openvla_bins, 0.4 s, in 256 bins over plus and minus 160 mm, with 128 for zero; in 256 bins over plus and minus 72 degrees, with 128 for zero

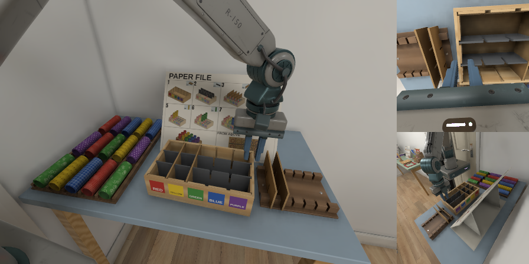R 141 61 472, 0 85 53, -98 -11 17, 18. Camera 427, -1 -84 -54

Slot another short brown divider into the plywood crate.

183 140 125 129 127 127 41
